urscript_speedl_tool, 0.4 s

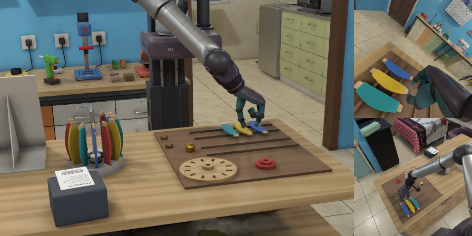R 219 504 1513, -1 100 3, 98 0 22, 14, tips 15 26 124, 15 68 125, 6 43 74, -10 40 66, -21 39 59. Base. Camera 561, -1 30 95, 100 3 0

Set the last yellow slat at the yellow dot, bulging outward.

speedl(in_tool([-0.002, 0.000, 0.041, 0.00, 0.00, 0.00]), a=5)
rq_move(218)
set_thumb([0.000, 0.000, 0.000])
set_index([0.000, 0.000, 0.000])
set_middle([0.000, 0.000, 0.000])
set_ring([0.000, 0.000, 0.000])
set_little([0.000, 0.000, 0.000])
set_base([0.000, 0.000, 0.000])
